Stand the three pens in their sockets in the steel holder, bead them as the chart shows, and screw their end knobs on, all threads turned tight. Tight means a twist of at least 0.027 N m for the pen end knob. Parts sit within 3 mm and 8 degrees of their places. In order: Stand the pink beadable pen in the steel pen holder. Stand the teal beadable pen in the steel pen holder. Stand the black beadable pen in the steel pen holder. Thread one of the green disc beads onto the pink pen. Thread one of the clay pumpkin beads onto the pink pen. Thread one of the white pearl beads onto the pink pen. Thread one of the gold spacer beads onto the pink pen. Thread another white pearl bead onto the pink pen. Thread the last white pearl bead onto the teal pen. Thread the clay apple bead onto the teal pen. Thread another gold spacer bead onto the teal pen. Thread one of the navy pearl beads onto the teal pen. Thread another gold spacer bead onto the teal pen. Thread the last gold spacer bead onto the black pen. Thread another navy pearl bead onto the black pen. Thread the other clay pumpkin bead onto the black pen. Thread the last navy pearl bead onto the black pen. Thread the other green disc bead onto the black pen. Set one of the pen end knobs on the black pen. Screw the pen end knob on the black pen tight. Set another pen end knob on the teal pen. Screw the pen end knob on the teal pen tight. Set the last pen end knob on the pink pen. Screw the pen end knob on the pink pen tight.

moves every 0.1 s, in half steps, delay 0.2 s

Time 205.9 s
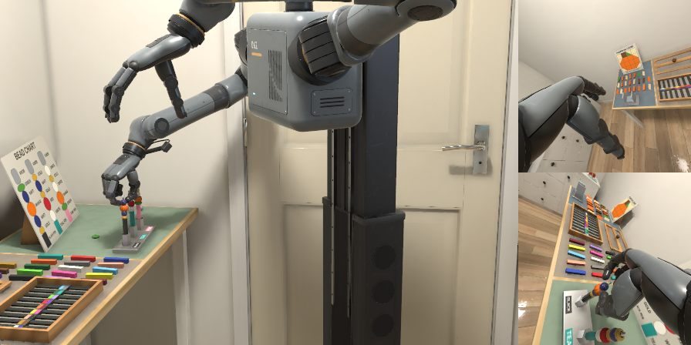C514 R405630698497600495436494424011t517527608i526565609m506544572r487540564e496553759 L452545540494600500593506537096t517513622i529394623m506393625r482393621e564496526

R464456533500488500500r500500501
R447480547500482500500
R438506553500478500500
R438528553500476500500
R442542551500474500500
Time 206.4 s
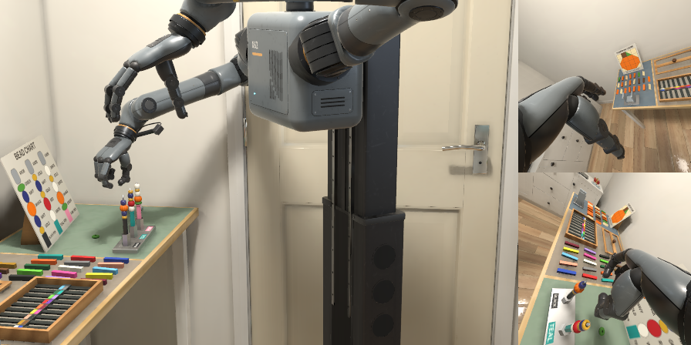C514 R398619705497600495443494418017t517523608i526570609m506544575r487540567e490547761 L453545540494600500593506537096t517513622i529394623m506393625r482393621e564496526

R450554544500474500500
R457564538500474500500
R464572533502474501500 L501500498
R469578529502476501500
R476574524503480500500
